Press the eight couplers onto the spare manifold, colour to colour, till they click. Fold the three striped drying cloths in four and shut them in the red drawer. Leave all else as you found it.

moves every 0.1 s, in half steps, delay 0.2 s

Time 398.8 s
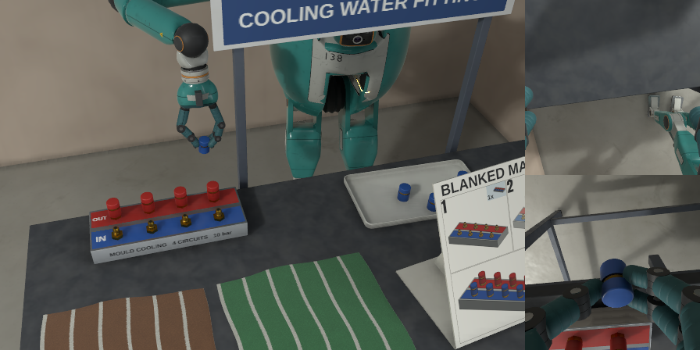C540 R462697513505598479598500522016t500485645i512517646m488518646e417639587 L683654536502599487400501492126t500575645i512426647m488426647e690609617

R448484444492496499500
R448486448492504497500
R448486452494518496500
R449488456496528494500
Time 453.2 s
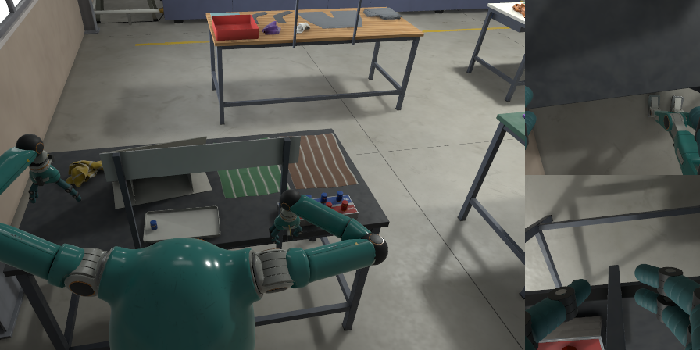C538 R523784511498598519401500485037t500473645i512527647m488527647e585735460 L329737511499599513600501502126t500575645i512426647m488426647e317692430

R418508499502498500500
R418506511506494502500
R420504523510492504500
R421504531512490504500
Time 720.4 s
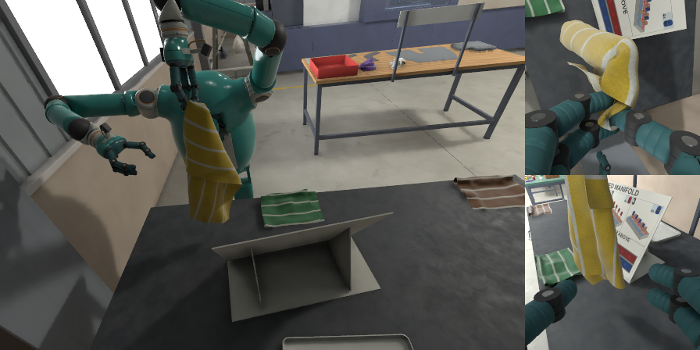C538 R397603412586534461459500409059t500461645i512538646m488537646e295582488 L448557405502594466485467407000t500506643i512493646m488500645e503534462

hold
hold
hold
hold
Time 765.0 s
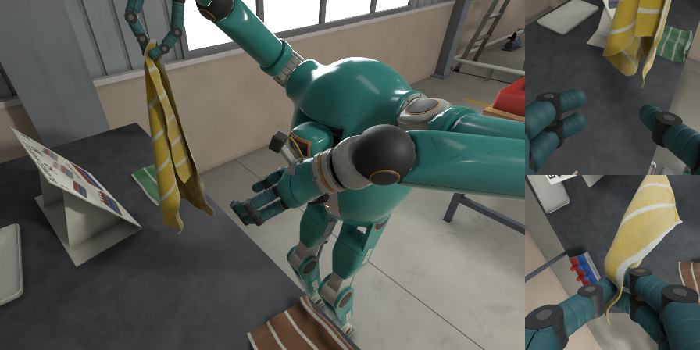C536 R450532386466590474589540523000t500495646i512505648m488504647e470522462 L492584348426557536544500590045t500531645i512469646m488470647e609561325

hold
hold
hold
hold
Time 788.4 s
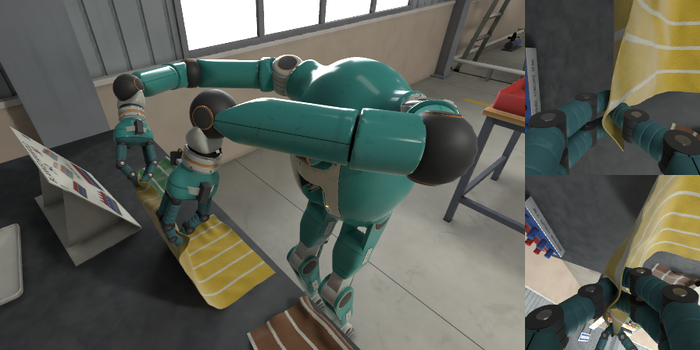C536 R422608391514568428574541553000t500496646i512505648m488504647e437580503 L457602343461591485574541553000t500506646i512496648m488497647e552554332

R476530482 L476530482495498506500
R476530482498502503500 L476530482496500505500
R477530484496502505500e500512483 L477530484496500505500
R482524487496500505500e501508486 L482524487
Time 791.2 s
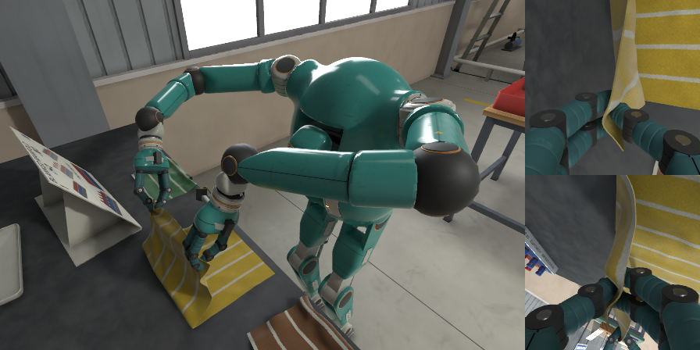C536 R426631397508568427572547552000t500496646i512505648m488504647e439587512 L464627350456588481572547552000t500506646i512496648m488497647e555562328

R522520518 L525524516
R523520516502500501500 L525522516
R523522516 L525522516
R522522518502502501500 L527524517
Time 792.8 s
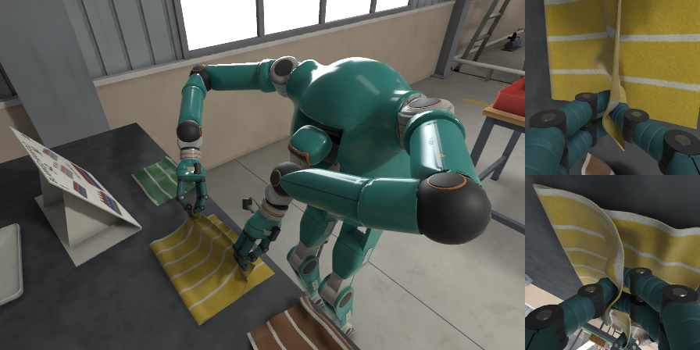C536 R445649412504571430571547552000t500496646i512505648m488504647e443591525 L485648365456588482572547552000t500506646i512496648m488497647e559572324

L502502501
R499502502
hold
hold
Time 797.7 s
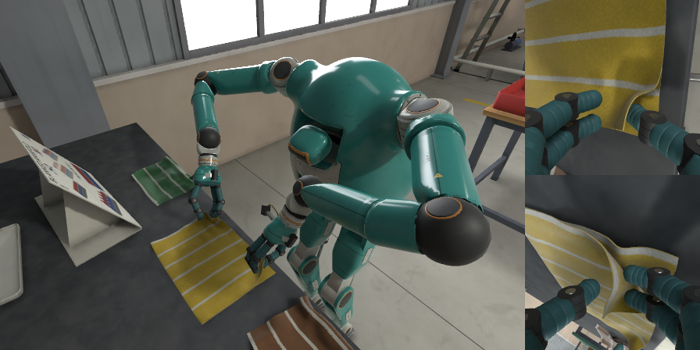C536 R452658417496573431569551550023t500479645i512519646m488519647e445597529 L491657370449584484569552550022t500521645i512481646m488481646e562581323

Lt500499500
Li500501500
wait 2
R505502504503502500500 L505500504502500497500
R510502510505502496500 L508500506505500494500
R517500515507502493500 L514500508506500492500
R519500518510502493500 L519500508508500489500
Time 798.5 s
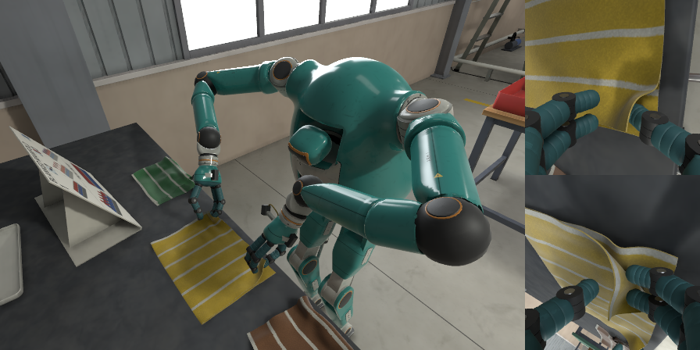C536 R453658417496574432570550551022t500480645i512519646m488519646e445597529 L492657371450585485570550551022t500520645i512481646m488481646e562580323

R519500518511500491500 L520498510511500488500
R518498520511500491500 L520496510508500489500
R515496523511502491500 L521496508507498487500
R512494524511502491500 L520494507505498486500
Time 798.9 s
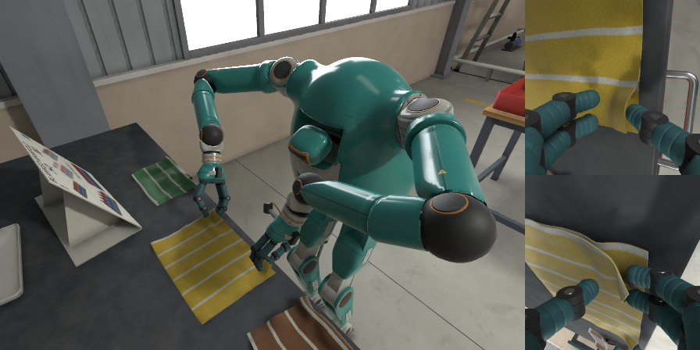C536 R457658421500578438573542553022t500480645i512519646m488519646e445594529 L496657373457590490574541554022t500520645i512481646m488481646e564578322

R508488520513502492500 L518488503505498486500
R503484517512502494500 L514484501504498488500
R499480512512502497500 L508480496503500490500
R497476508514502498500 L502476494503500490500e500468503
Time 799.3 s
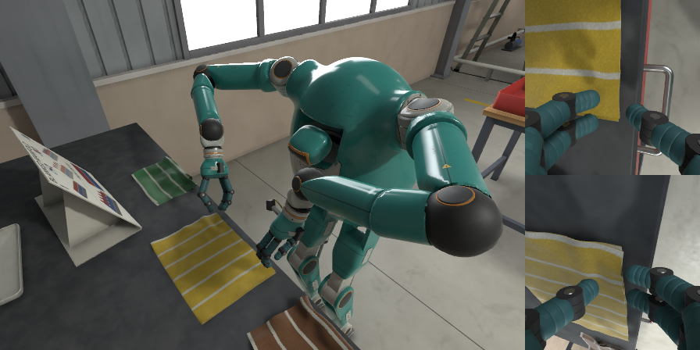C536 R459656426504584445577533555022t500480645i512519646m488519646e445590530 L500655374465594493576532556022t500520645i512481646m488481646e564574323

R494472505513502499500 L499474494501500491500
R490472503511502498500 L497472493503500492500
R490472500513502499500 L497472490503498492500
R493472500513502499500 L497472490501498491500
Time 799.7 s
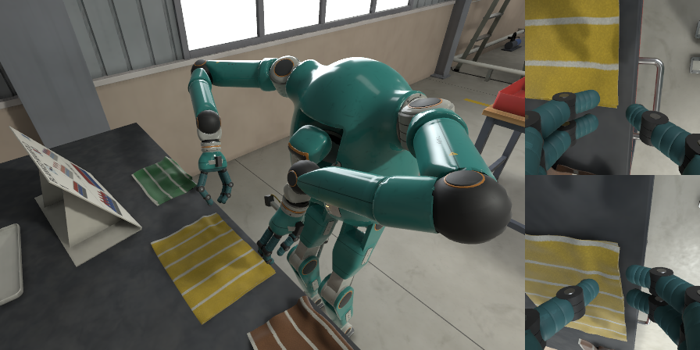C536 R458651428504588453578527557022t500480645i512519646m488519646e443585528 L501650373472596495578526556022t500520645i512481646m488481646e564568323

R493472500513502499500 L496472492501500491500
R490472500513502499500 L497472493503500492500
R492476501510502500500e495478484 L497478493502500494500
R496484502508502499500 L498484496501500496500
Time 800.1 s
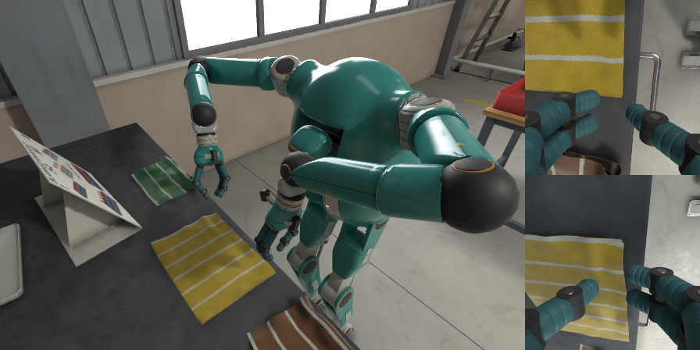C536 R456645428504592461579521557022t500480645i512519646m488519646e442582524 L501644371478597496579520558022t500520645i512481646m488481646e565564324

R497492500 L498492499
L498498499501500498500
L500500500
hold
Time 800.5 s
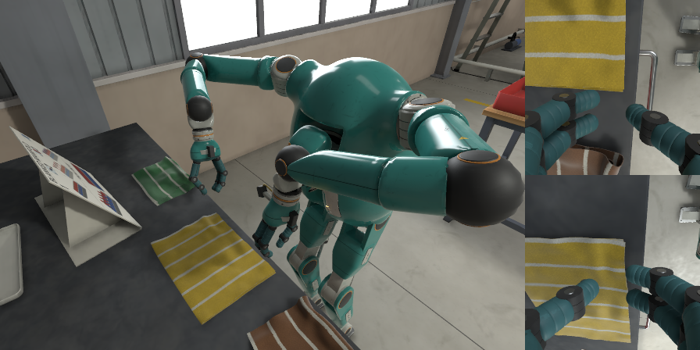C536 R455642429504594466580517557022t500480645i512519646m488519646e441579522 L500641370481598497580517558022t500520645i512481646m488481646e565563324

hold
hold
R495498494501504498500t500491500i500509500m500509500 L497500500501494498500t500509500i500491500m500491500
R489496485504508498500t500486500i500514500m500514500 L496500502502486497500t500514500i500486500m500486500
R483494475510514497500 L494498505504476495500
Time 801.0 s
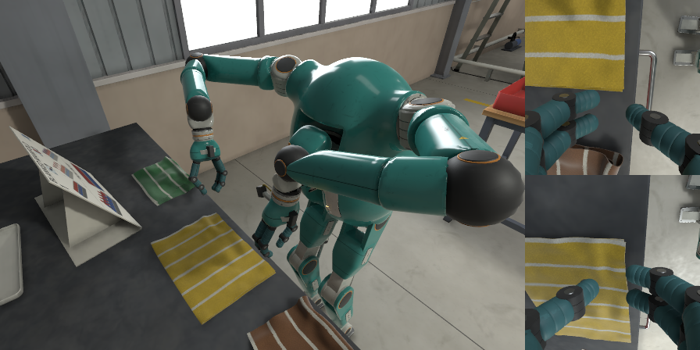C536 R455642428504594466580517557022t500480645i512519646m488519646e441580521 L500641370481598497579517558022t500520645i512481646m488480646e565563324

R478494472512518497500 L491496506505470494500
R476494468511520495500 L490496507506470495500
R475492467511520495500 L490498507506470495500m500499500
R476492468512520497500 L491498509506468495500e481494509
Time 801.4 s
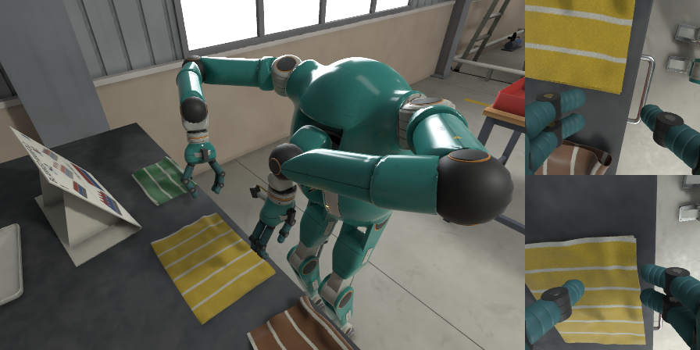C536 R451641423503596472586512549049t500466645i512532646m488532646e439580512 L499640371485599498568512573048t500533645i512468646m488467646e561563325

R477492466512520497500 L490496507506468495500
R476492465511522495500 L491496509506468492500
R477494466511522495500 L490498507506468492500
R479496468512520497500 L489498509506468495500
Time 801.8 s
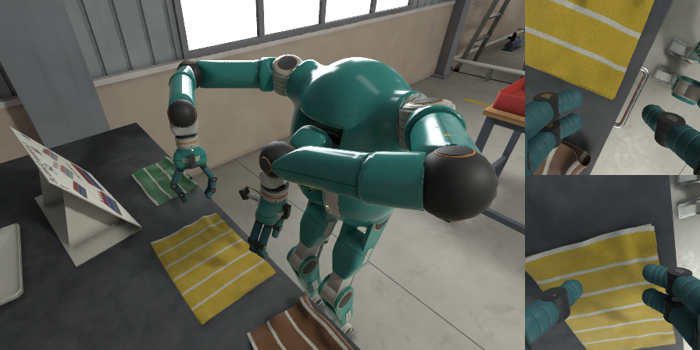C536 R446639416503598480593505536050t500466645i512533646m488533646e437580501 L497640373490599500549505587049t500534645i512467646m488467646e557562327

R481496464511520498500 L489500512504470498500
R487500463508522499500 L488502513501468498500
R490502463507524500500 L484502515500468500500
R491504461507524500500 L484502515500468500500
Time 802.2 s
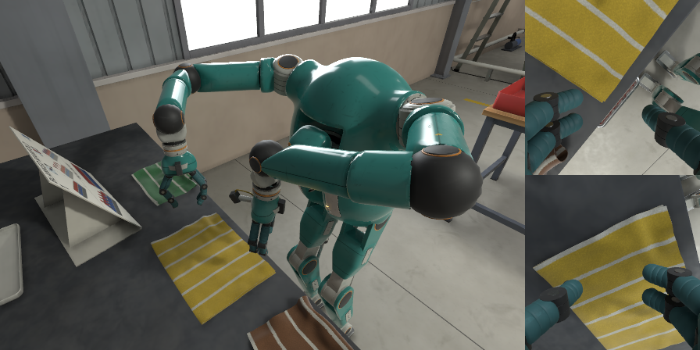C536 R441638409503599488598500521050t500466645i512533646m488533646e437580489 L495640375493600501527501596049t500534645i512467646m488467646e553563328

R493502463507524500500 L484504515500468500500
R493504463507524500500 L484504515500468500500
R491504461507524500500 L484504518499468502500
R492504460508524499500 L484504518499466502500
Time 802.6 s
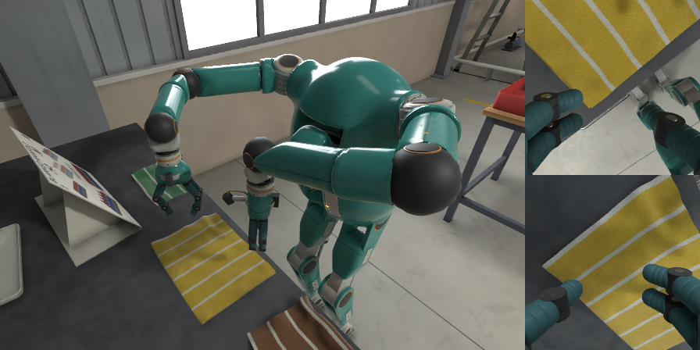C536 R439639401501600493600499502050t500466645i512533646m488533646e439580478 L491640379493600500503500600049t500534645i512467646m488467646e548563331

R493504463510524500500 L483504517500468500500e475494517
R493504463509524501500 L483504517500468500500
R493504463507524500500 L483504517499468502500
R495506462507524500500 L484506518500468500500
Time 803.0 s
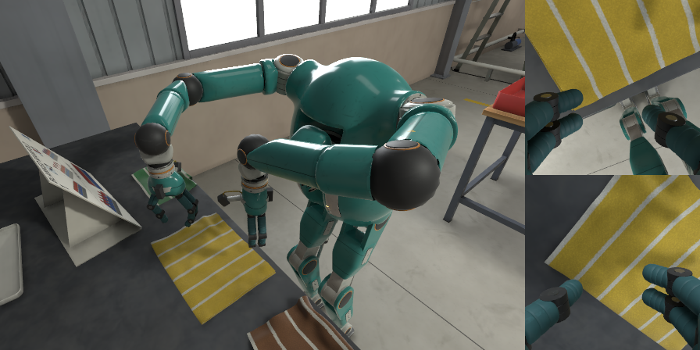C536 R437640393501600500599499484050t500466645i512533646m488533646e443580466 L487641382492600498478500598049t500534645i512467646m488467646e543563334

R498508462507524500500 L482506519500468500500
R505514462506524499500 L479510519498466499500
R511518464501524498500 L478514521498468499500
R515520466500526497500 L475516521498468499500
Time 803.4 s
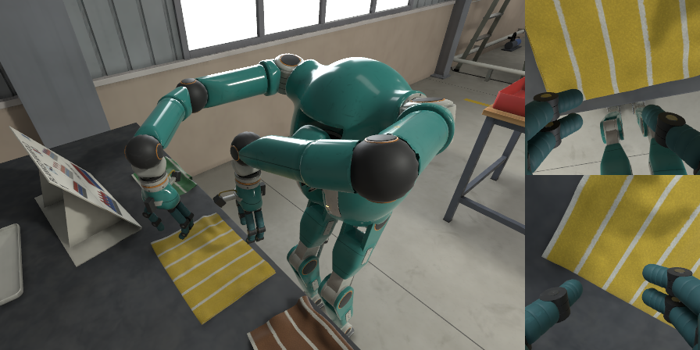C536 R436641385502600505594500466050t500466645i512533646m488533646e449582454 L483642386493600496455500589049t500534645i512467646m488467646e537564338

R516522465501526496500 L475516521497468498500
R519522464501526496500 L475518521497468498500
R517520466501526498500 L475516521497468500500
R514518473501520498500 L480514518497474500500
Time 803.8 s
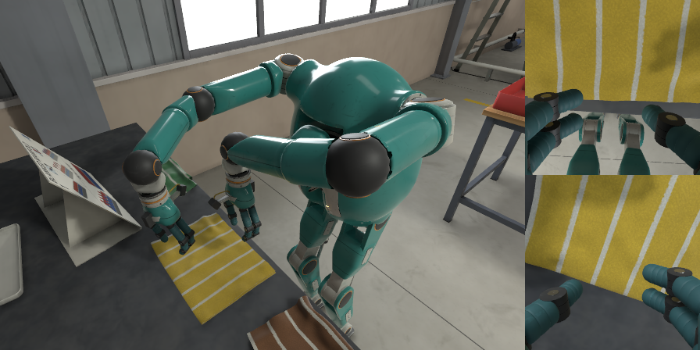C536 R440646377506600505586498449050t500466645i512533646m488533646e455585445 L478646391496600493434503575049t500534645i512467646m488467646e529566345

R511514481501514498500 L486510512498482499500
L493506507
R501502496 L498502503500498500500
L500500500
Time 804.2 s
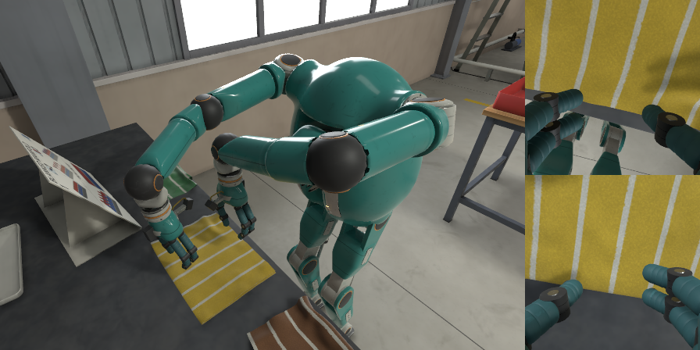C536 R443649372508600505578497437050t500466645i512533646m488533646e460586440 L474649394498600491422504563049t500534645i512467646m488467646e525568349

hold
hold
R499508502500502500500 L497508498
R497516500498502499500 L494516498
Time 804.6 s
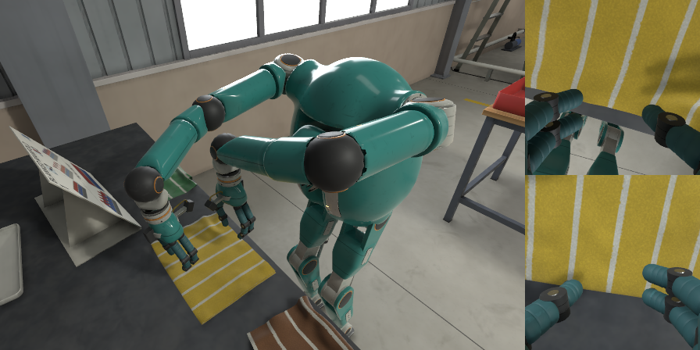C536 R443649371508600505578497437050t500466645i512533646m488533646e460586440 L474649394498600491422504563049t500534645i512467646m488467646e525568349

R496528499 L492526497
R496534499 L491532496502500501500
R497538500 L492538497
R500536500 L496536499
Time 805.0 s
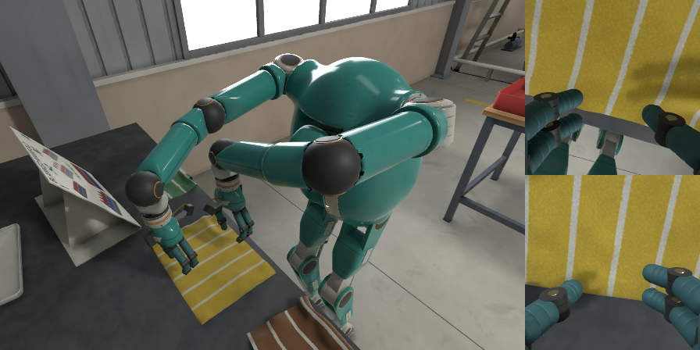C536 R442655371508600504577496437050t500466645i512533646m488533646e461589439 L473654394498600491422504563049t500534645i512467646m488467646e525571349

R500530500 L498530499
R500522500 L500522500
R500512500
L500504500
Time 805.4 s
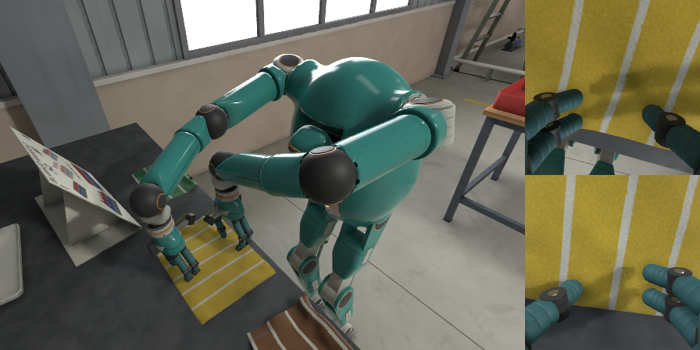C536 R442661372508600504577496437050t500466645i512533646m488533646e462593439 L472660393497600492422503563049t500534645i512467646m488467646e524576350

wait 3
R500502500
R500504500 L500502500
R500506500 L500506500
R500508500 L500508500
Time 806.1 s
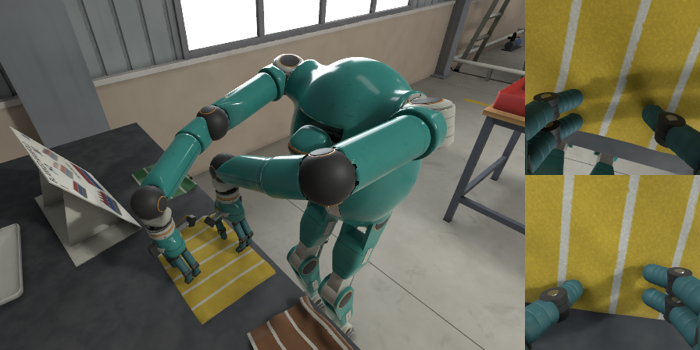C536 R442662372508600504577496437050t500466645i512533646m488533646e462593438 L472661393497600492422503563049t500534645i512467646m488467646e524576350

L500508500
hold
Rt500500501 Lt500501501
hold
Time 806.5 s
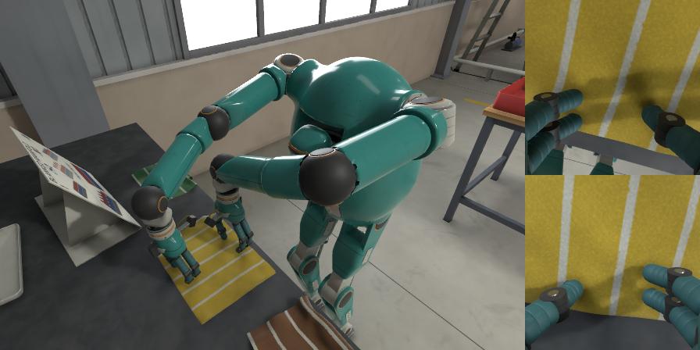C536 R442662372507600505578497437050t500466645i512533646m488533646e463593438 L472661393497600492422503563049t500533645i512467646m488466646e524576350

R500506500498502499500t500499501 Lm500501501
hold
hold
Rt500499501 Lt500502501
Rt500505500i500496500m500495500 Lt500495500i500504500m500505500
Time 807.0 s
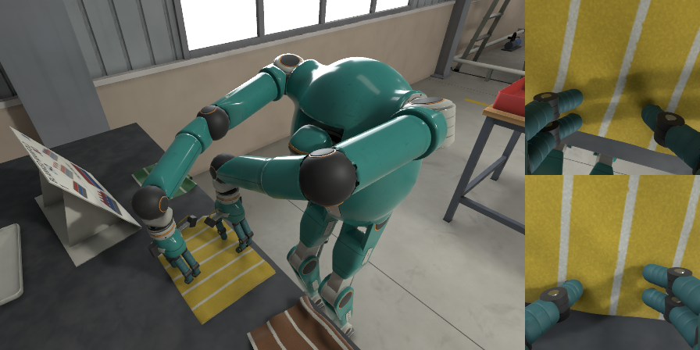C536 R442662372507600504577497436050t500466645i512533646m488533646e462593439 L472661393497600492422503563049t500533645i512467646m488467646e524576350

R500506500 L500506500
Ri500496500 L501504498t500495500i500505500
R501504498t500505500i500496500m500495500 Lt500495500i500504500m500505500
Ri500496500m500495500 Lt500495500i500504500m500505500
Rt500504500i500496500m500495500 Lt500495500i500504500
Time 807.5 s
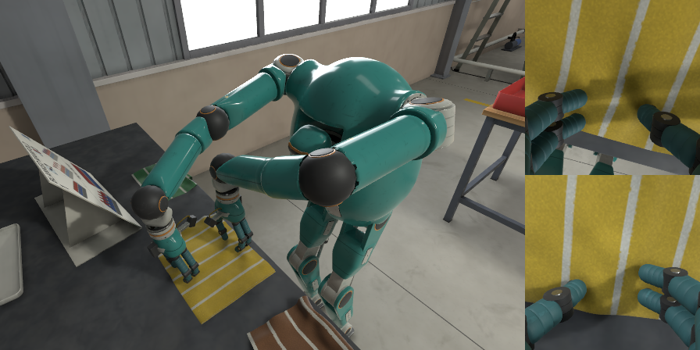C536 R441662372507600504577497436041t500470645i512529646m488528646e462593439 L472661393497600492422503563040t500529645i512472646m488470646e524576350

Rt500504500i500496500m500495500 Lt500495500i500504500m500505500
R500506500t500504500i500496500m500495500 Lt500495500i500504500
Rt500504500i500496500m500495500 L500506500t500495500i500504500m500504500
Rt500504500i500496500m500495500 Lt500495500i500504500m500504500
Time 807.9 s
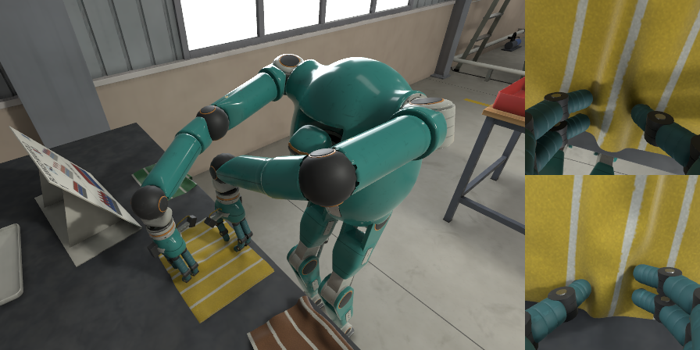C536 R441662372507600504577497436032t500474645i512524646m488523647e462593439 L472661393497600492422503563030t500523645i512477646m488474646e524576350

Rt500504500i500496500m500495500 Lt500495500i500504500m500504500
R503508500i500496500m500495500 Lt500495500i500504500m500504500
Rt500503501i500496501m500495500 Lt500495500i500504500m500504500
Rt500503501i500496500m500495500 Lt500495500i500504500
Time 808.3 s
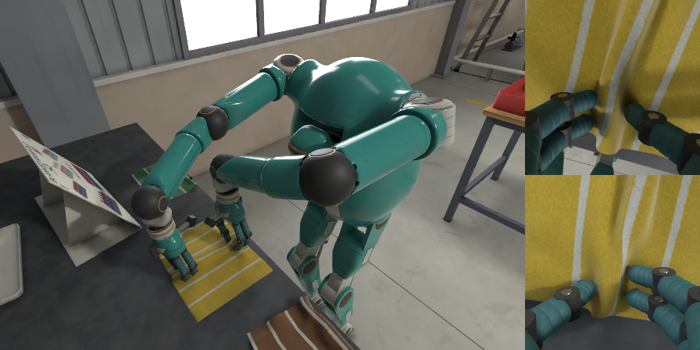C536 R442662371508600504577497436023t500479645i512520646m488518647e462593439 L472661393497600491422503563021t500517645i512481646m488478646e524576350

Rt500503501i500495500m500495500 Lt500495500i500504500m500504500
R500508500t500504500i500495500m500495500 Lt500495500i500504500m500503501
Rt500504500i500495500m500495500 Lt500495500i500505500m500503501
Rt500504500i500495500m500495500 Lt500495500m500504501
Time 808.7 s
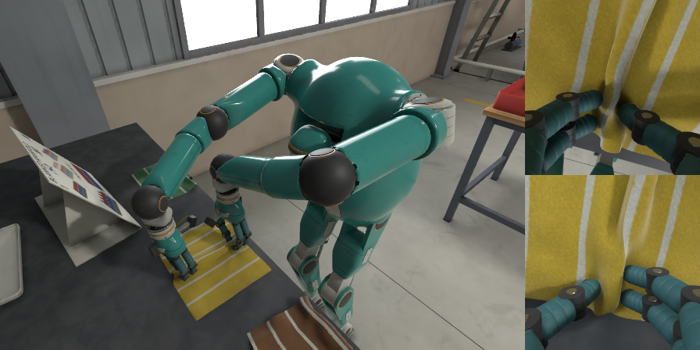C536 R442662372507600504577497436014t500482645i512515647m488513647e462593439 L472661393497600492422503563012t500512645i512485646m488481646e524576350

Rt500504500i500495500m500495500 Lt500495500i500505500m500504500
Rt500504500i500495500m500495500 Lt500495500i500505500m500504500
Rt500505500i500494500m500494500 Lt500494500i500505500m500504501
Rt500505500i500494500m500494500 Lt500498499i500506499m500504500
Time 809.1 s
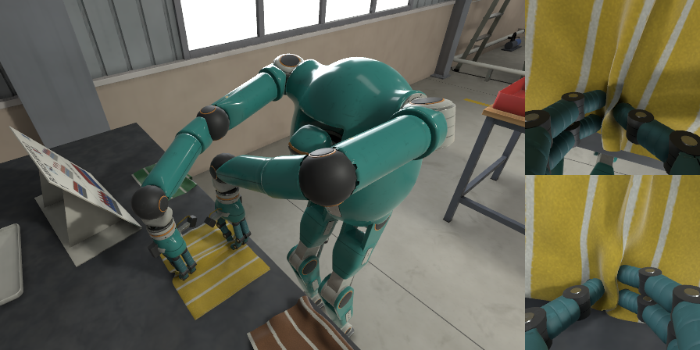C536 R442662371508600504577496436007t500486645i512510647m488509647e462593439 L472661393497600491422503563004t500508646i512488647m488485646e524576350

Rt500505500i500494500m500494500 Lt500499499i500507499m500505500
Rt500501500i500493499m500499500 Li500508499m500506500
Rt500503499i500496498m500497499 Li500508499
Rt500513495i500489495m500490496 Lt500496498i500504498m500501499
Rt500522489i500482491m500482492 Lt500487494i500510495m500507497
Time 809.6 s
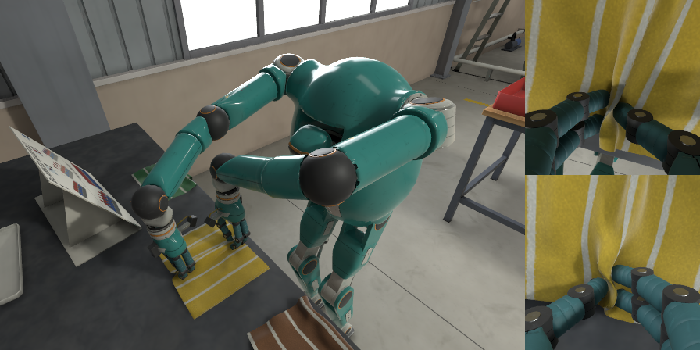C536 R442662371508600503577496436001t500488646i512506648m488506647e462593439 L472661393497600491422503563003t500510647i512491648m488489647e524576350

Rt500530482i500476486m500475486 Lt500477488i500518491m500515493
Lt500469481i500525486m500522489
L500508500500500500500
Rm500477487
hold
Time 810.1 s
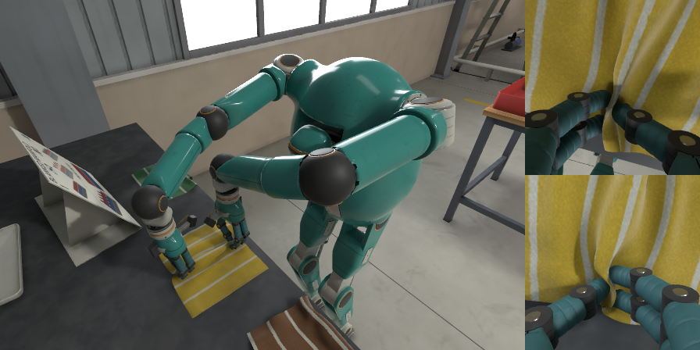C536 R442662371508600503577496436000t500489645i512505647m488505647e462593439 L472661393497600491422503563000t500507645i512491648m488490645e524576350

L500506500
R499500502 L500498500
R499488502501498498500 L500484500
R497468500 L498466499
R499448502503498500500 L500450500
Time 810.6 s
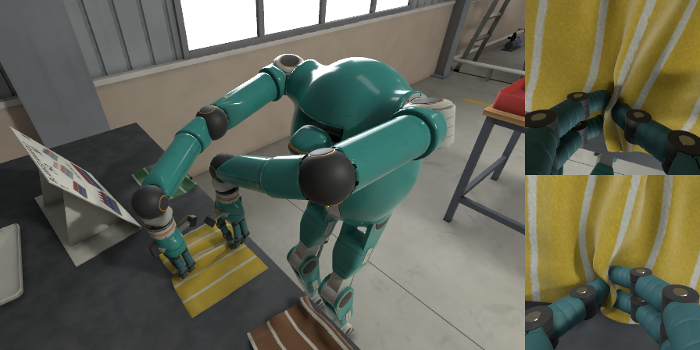C536 R442661372508600504577496437000t500490645i512504647m488504646e461593439 L472660393497600491422503563000t500507645i512491648m488491645e524575349

R500442503 L503442500
R503442500 L501442498
R503444500 L501444498
R502442501 L501444498
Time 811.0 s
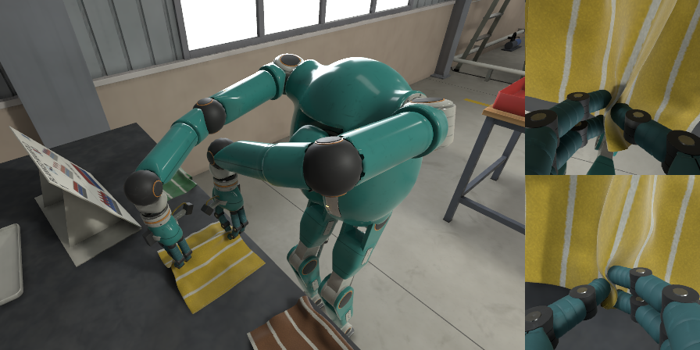C536 R442649372508600505578497437000t500490645i512504647m488504646e460587440 L472648393497600491422503563000t500507645i512491648m488491645e525568349

R502442501 L500442500
R503444500 L502444501
R501444498 L501442498
R500444500 L501444498
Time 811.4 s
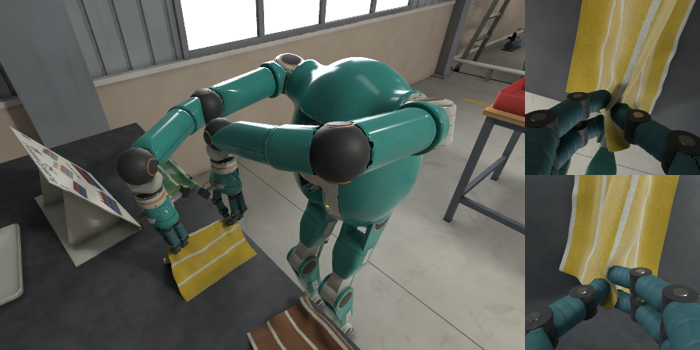C536 R442636372508600505578497437000t500490645i512504647m488504646e460580440 L472635393497600491422503563000t500507645i512491648m488491645e527561348

R502448501 L501448498
R499454502500502500500 L500454493498502499500
R496466502500512500500 L499464484500512500500
R492478504500522500500e498482503 L499478477500522500500
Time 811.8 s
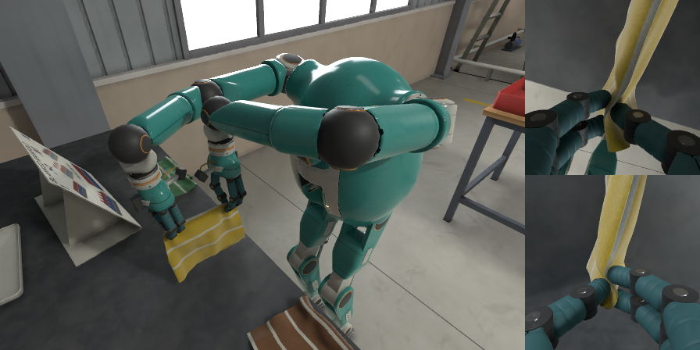C536 R442624372508600505577496437000t500490645i512504647m488504646e460574439 L472623392497600491423503563000t500507645i512491648m488491645e530556348

R489490505501528498500e494488505 L498490472500528500500
R489492505500530500500 L497494470500530500500
R488498506500530500500 L497496470500530500500e516500485
R486494505500530500500 L496492468500530500500
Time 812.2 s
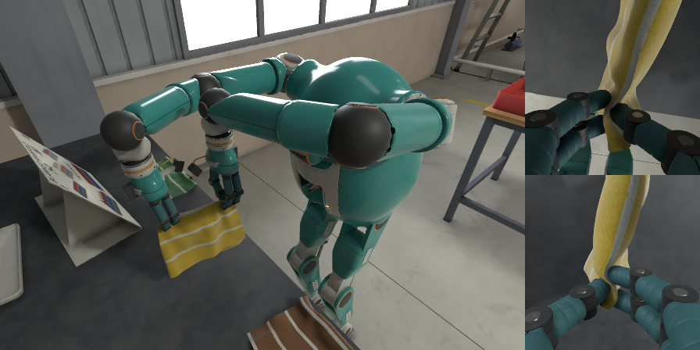C536 R441621372509600503564496423000t500490645i512504647m488504646e459572441 L472620387495600492436503577000t500506645i512491648m488491645e533556345

R488496506501530498500 L498496469500530500500
R488498506503530500500 L498500469502528501500
R488496506502530501500 L496494468502530501500
R488494506500530500500 L496494468500530500500
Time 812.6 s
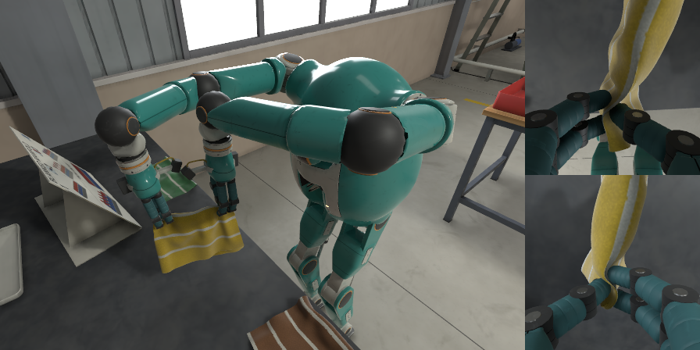C536 R438619374510599501545497411000t500490645i512504647m488504646e458571442 L471619380493600493455503589000t500506645i512491648m488491645e536556341

R488496506500530500500 L497496470500530500500
R489494505500530500500 L497496470500530500500
R491494506500530500500 L495494469500528500500
R492498504500528500500 L492496470500528500500
